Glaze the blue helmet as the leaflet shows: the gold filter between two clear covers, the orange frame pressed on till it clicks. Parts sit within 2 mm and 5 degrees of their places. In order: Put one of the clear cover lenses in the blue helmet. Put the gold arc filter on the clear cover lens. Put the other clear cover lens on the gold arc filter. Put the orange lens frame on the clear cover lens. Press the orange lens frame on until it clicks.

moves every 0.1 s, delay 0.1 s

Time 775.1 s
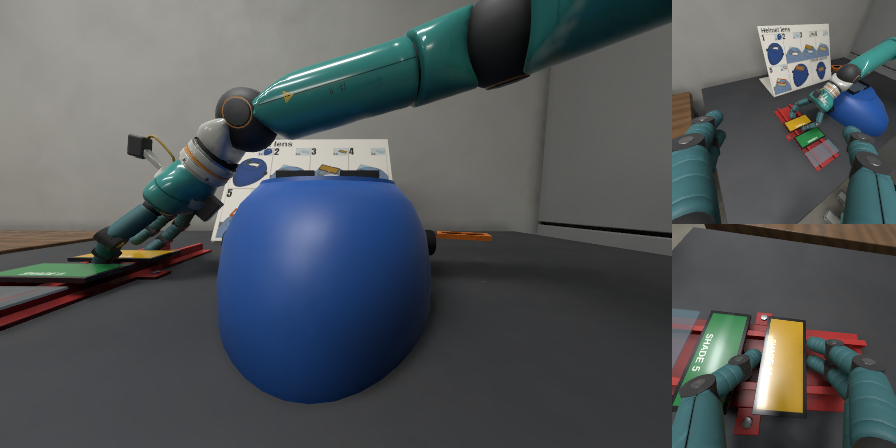C505 R429517321428569504493487599048t500467645i512531646m488532646e543457310 L385458288550546574583498445126t500575645i512426647m488426647e359492201 E490505

hold
Rt500504499i500497499m500496499
Rt500504499i500497499m500495499
Ri500498500
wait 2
R502492500i500499500
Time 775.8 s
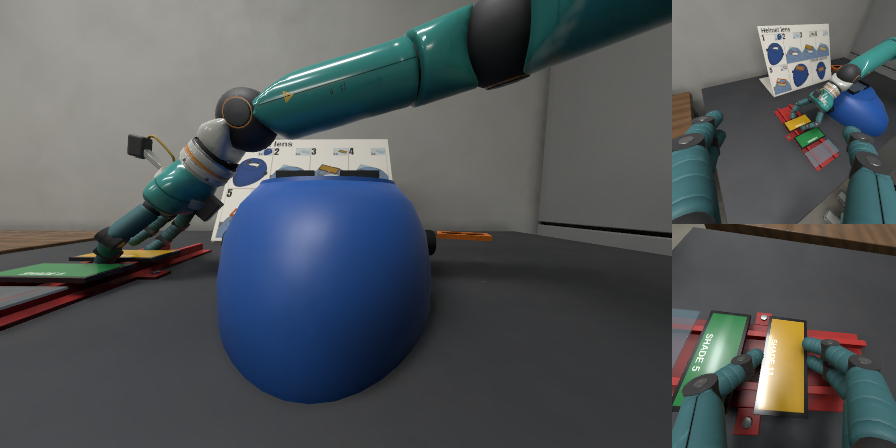C505 R429517321428569504493487599044t500469645i512528646m488532646e543457310 L385458288550546574583498445126t500575645i512426647m488426647e359492201 E490505

R505481500t500504500
R509467499
R513458498
R520455498
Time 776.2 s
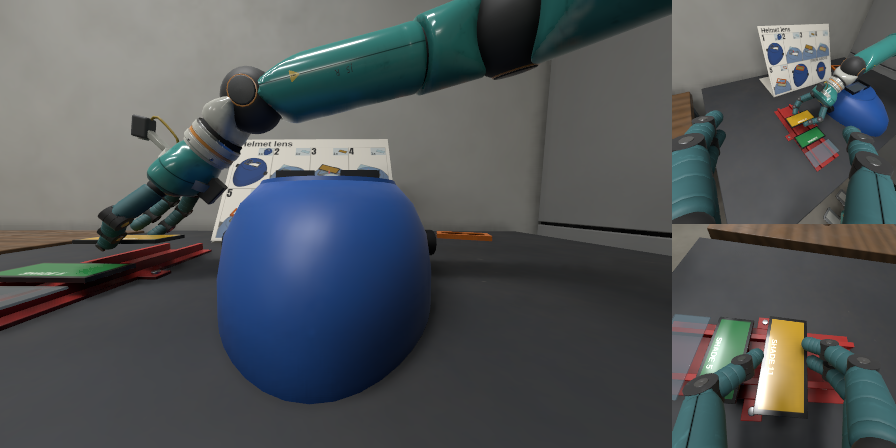C505 R432506320427569504493487599043t500469645i512527646m488532646e549451309 L385458288550546574583498445126t500575645i512426647m488426647e359492201 E490505

R527456498499499500500e530479495
R535461498t500503499e537482494
R542468497m500496500e542487493
R547478497500499500500t500502499i500501500e547494492
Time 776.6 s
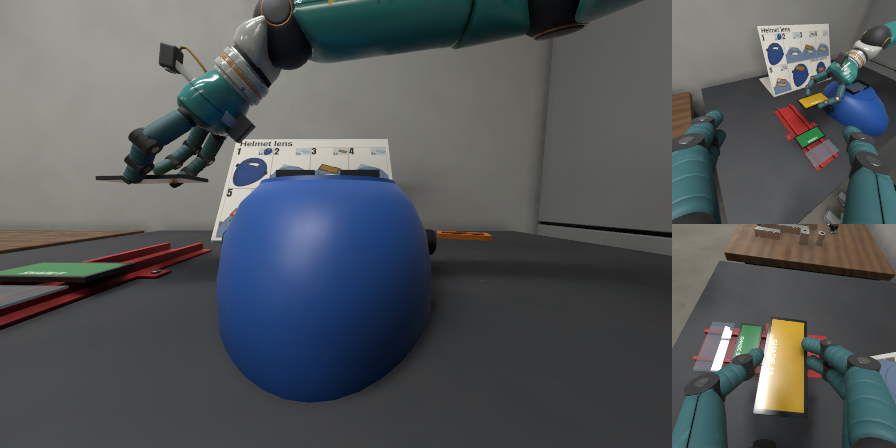C505 R446488319427569503493488599043t500469645i512527646m488532646e564443306 L385457288550545574583498445126t500575645i512426647m488426647e359492201 E490505

R551486497t500503499e549499490
R553495497t500504499i500499500m500494499e551503487
R553501497500499500500e551506484
R552506497e547509482
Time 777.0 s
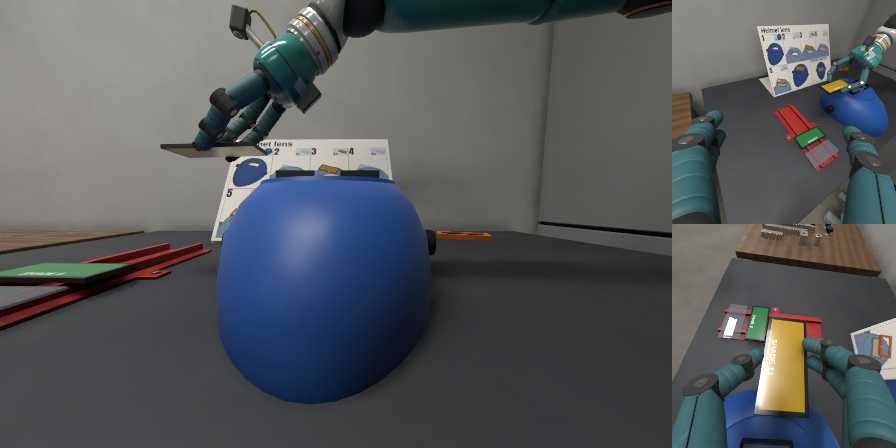C505 R465483318427568503492487599043t500469645i512527646m488532647e581443302 L385458288550545574583498445126t500575645i512426647m488426647e359492201 E490505

R551506498e546510479
R544506498499499499500e537508480
R534505498
R522504498
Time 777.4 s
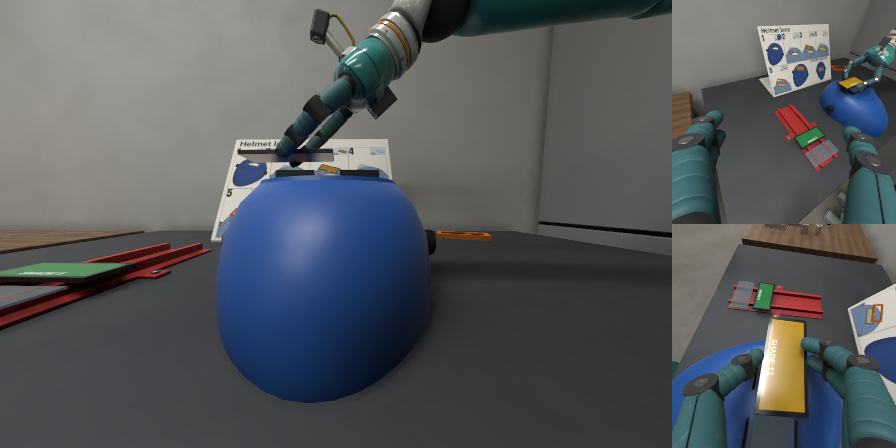C505 R489485316427568502491487599043t500469645i512526646m488532647e603447291 L385457288550545574583498445126t500575645i512426647m488426647e359492201 E490505

R514503499500499500500
R507501500t500503500i500501500
R503500500
R501500500
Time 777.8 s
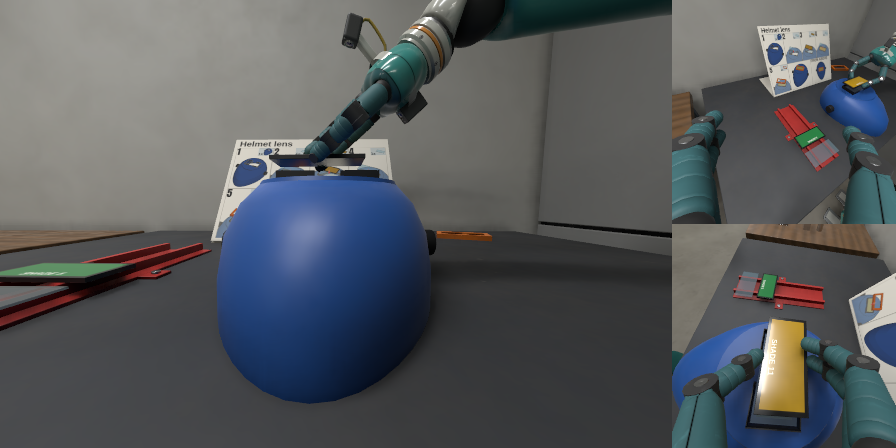C505 R494486316427568502490487599043t500469645i512526646m488532647e607448289 L385458288550545574583498445126t500575645i512426647m488426647e359492201 E490505

Rm500495499
hold
Rm500496499
Rt500503499
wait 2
R504502498m500495499
R507505497t500504499i500499500m500494499
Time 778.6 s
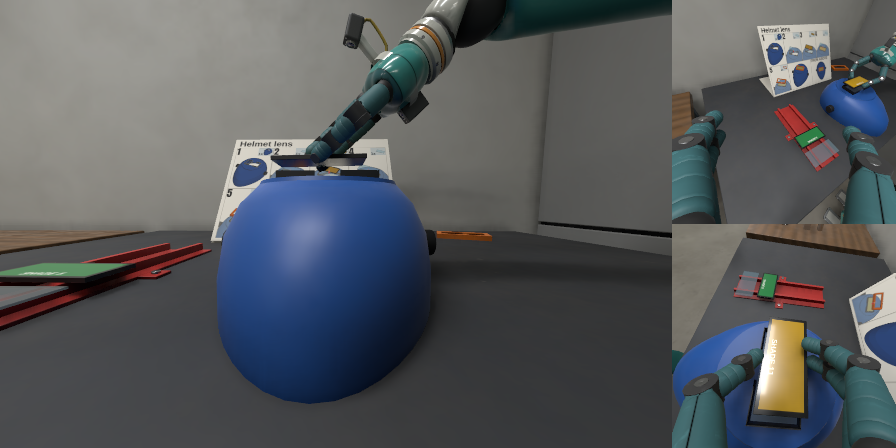C505 R494487316427569502490487599043t500469645i512527646m488532647e607448289 L385458288550546574583498445126t500575645i512426647m488426647e359492201 E490505

R506507497
R504507499
R502507500
R501506500
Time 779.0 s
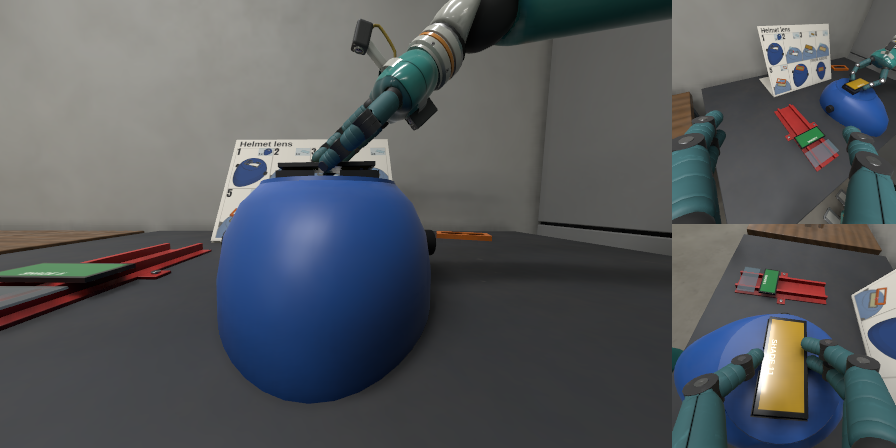C505 R497489315427568502490487599043t500469645i512526646m488532646e609450287 L385458288550546574583498445126t500575645i512426647m488426647e359492201 E490505

hold
R500502500
hold
hold
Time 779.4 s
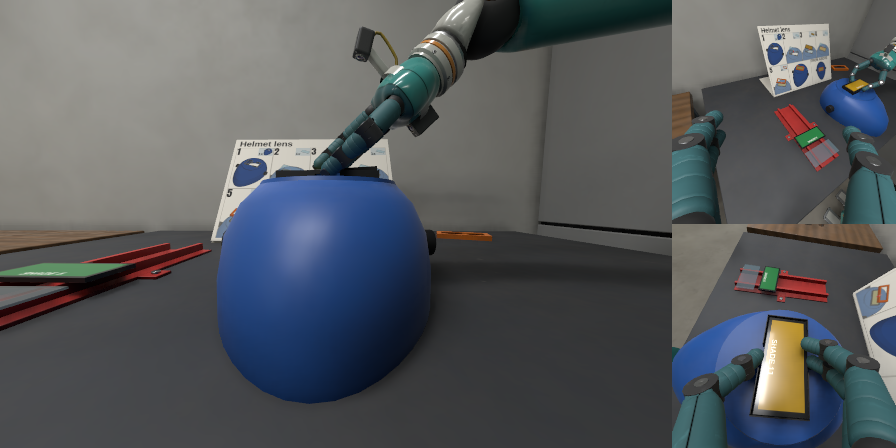C505 R497491315427568502490487599043t500469645i512526646m488532646e609450288 L385458288550546574583498445126t500575645i512426647m488426647e359492201 E490505

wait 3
Rt500502500m500497500
Rt500501500m500499500
Rt500498500i500502500m500502500
Rt500497500i500503500m500503500
Rt500496500i500504500m500504500
hold
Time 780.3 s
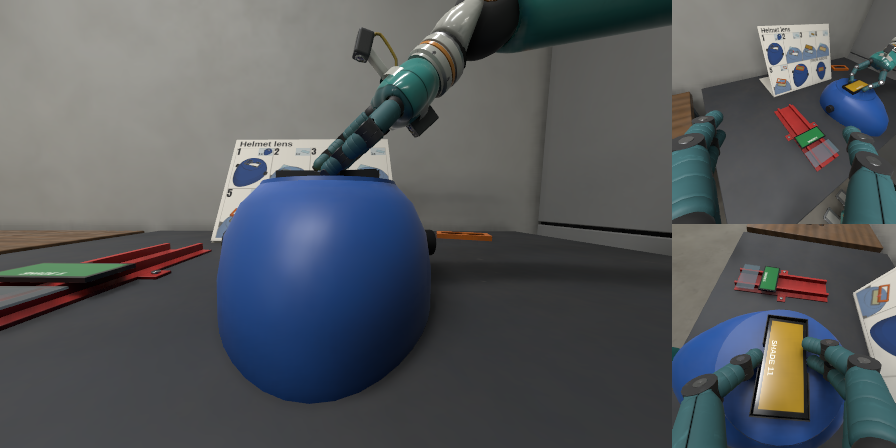C505 R497491315427568502490487599046t500468645i512528646m488534647e609450288 L385458288550546574583498445126t500575645i512426647m488426647e359492201 E490505

Rt500497500i500502500m500500499
Rt500497500m500499500
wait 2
R500492499t500498500
R497484498
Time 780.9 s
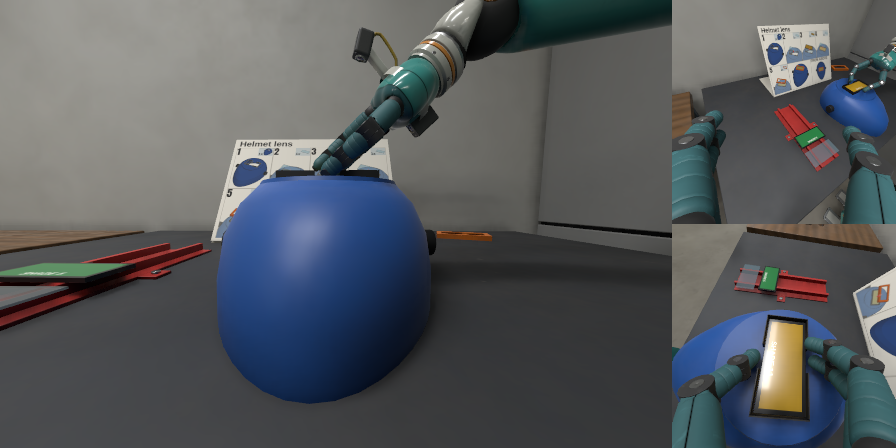C505 R497490315427569501490487599051t500464645i512530646m488535647e609450287 L385458288550546574583498445126t500575645i512426647m488426647e359492201 E490505

R484479494t500500501i500503500
R471480488500500501500t500501500i500504500e479486512
R461488483e473486516
R455496480500501502500e466486518
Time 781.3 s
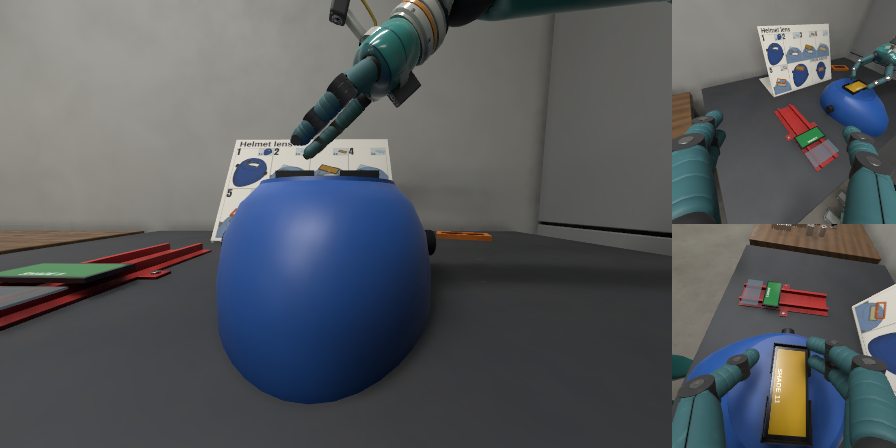C505 R488482311427568502490487599052t500464645i512533646m488535647e604446290 L385458288550546574583498445126t500575645i512426647m488426647e359492201 E490505

R453501480e462486518
R453502480500500502500e459486516
R453504480500500502500
R454506480
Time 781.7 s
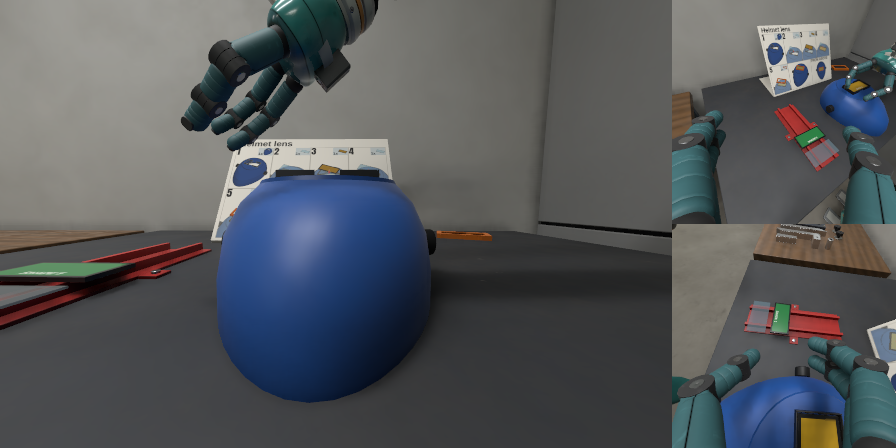C505 R464483301425566502491487599052t500465645i512534646m488535647e583438300 L385457288550546574583498445126t500575645i512426647m488426647e359491201 E490505

R455509480500501502500
R456514481
R458521482500500502500
R460526483e454507507
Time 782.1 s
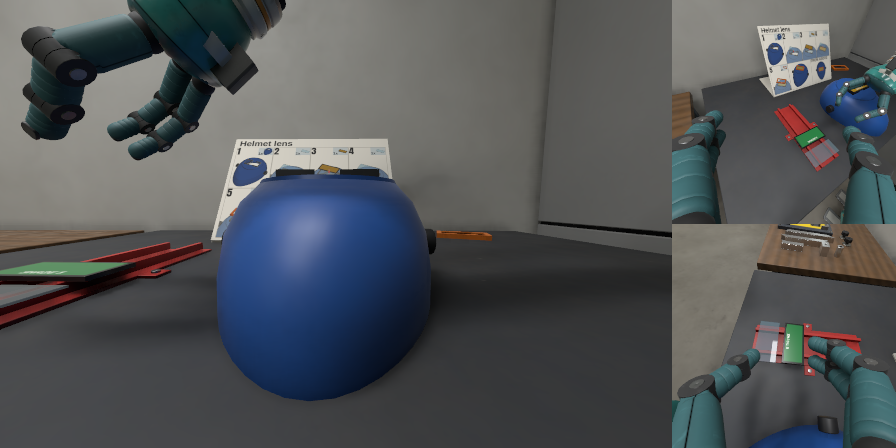C505 R445489293424565502492487599052t500465645i512534646m488535647e561437304 L385457288550546574583498445126t500575645i512426647m488426647e359491201 E490505

R466532485500500502500e458516507
R472535488
R480533492500501501500
R487526495
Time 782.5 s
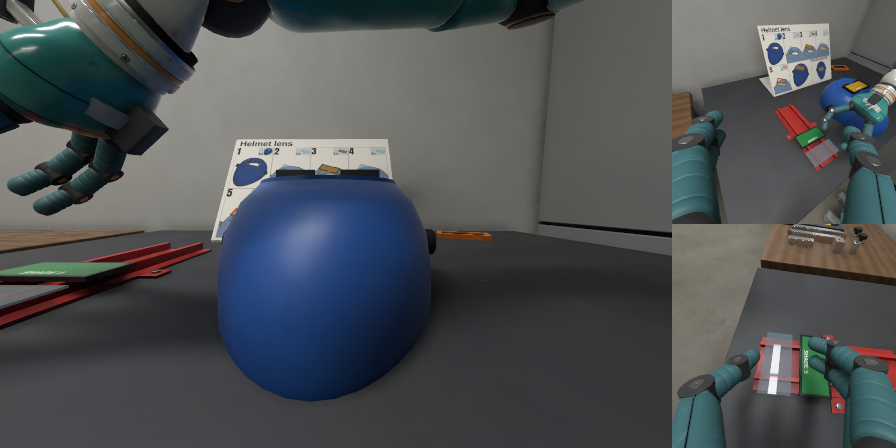C505 R432503287423564502492487599052t500465645i512534646m488535647e546446307 L385457288550546574583498445126t500575645i512426647m488426647e359492201 E490505

R493517497
R496511498
R498506499
R499503500
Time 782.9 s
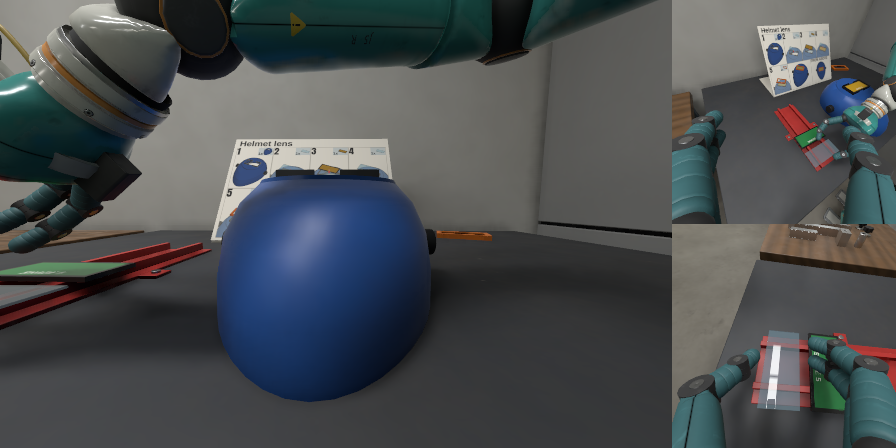C505 R430509286423563502492487599052t500465645i512534646m488535647e543451309 L385457288550546574583498445126t500575645i512426647m488426647e359492201 E490505

hold
hold
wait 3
R499506499
R498512498501499500500
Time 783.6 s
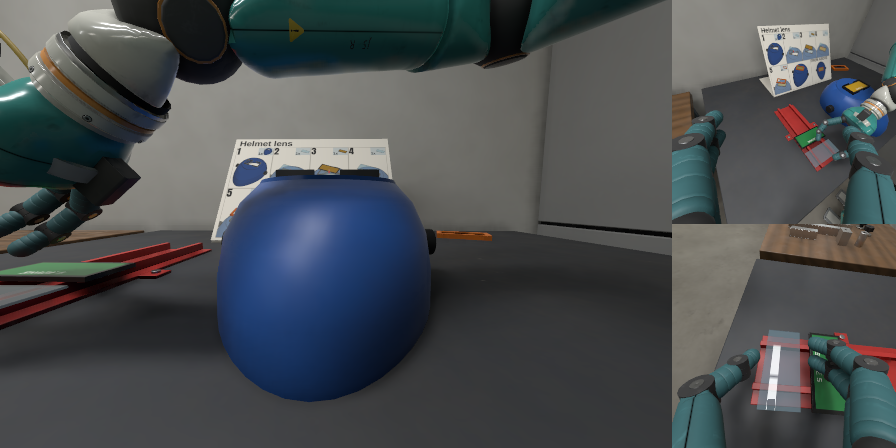C505 R429510286423563502492487599052t500465645i512534646m488535647e542453309 L385457288550546574583498445126t500575645i512426647m488426647e359492201 E490505

R498514498
R499514498500499500500e498511502
R500511499e498508501
R500508500e500504501
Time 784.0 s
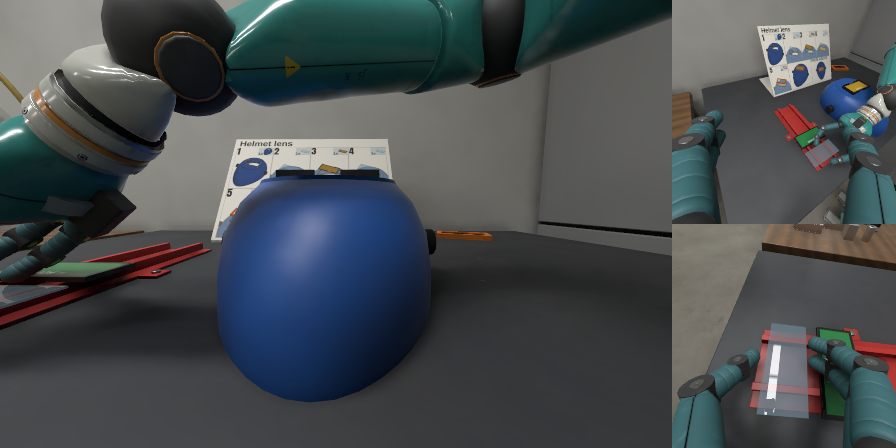C505 R429516286422563502491487599052t500465645i512534646m488534647e541457310 L385457288550546574583498445126t500575645i512426647m488426647e359492201 E490505

R500505500
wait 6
Rt500501500i500499500m500499500
hold
hold
Rt500501500m500499500
Rt500503501i500497501m500497500
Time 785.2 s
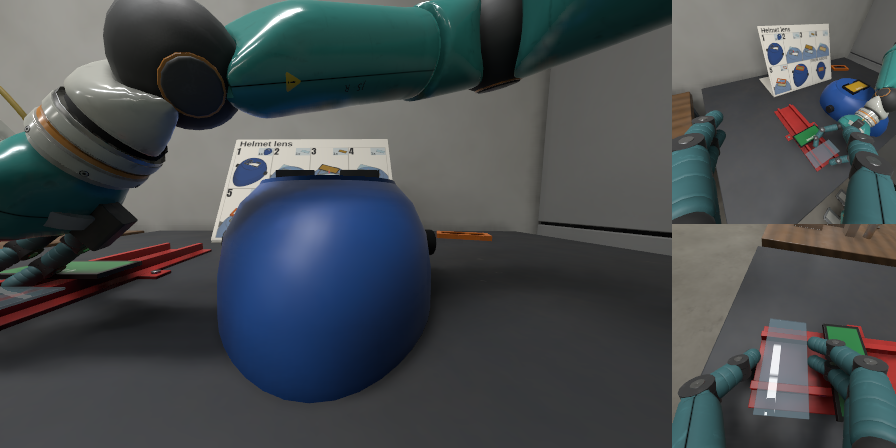C505 R429517285423563501491487599050t500466645i512533646m488533647e541458310 L385457288550546574583498445126t500575645i512426647m488426647e359492201 E490505

Rt500501500i500499500m500499500
Rt500501500m500499500
Rt500502500i500499500m500498500
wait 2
Ri500499500
Ri500499500
Rt500502500m500498500
hold
Ri500499500
R501496501m500497500
R503488502
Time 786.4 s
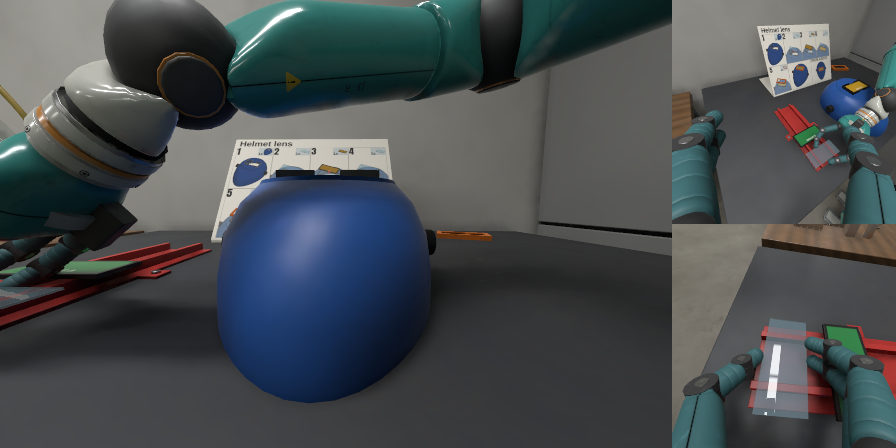C505 R429517285423563501491487599046t500468646i512530646m488532647e541458310 L385457288550546574583498445126t500575645i512426647m488426647e359492201 E490505

R506477503
R509466503m500498499
R514459506e519461491
R519456509e526458488
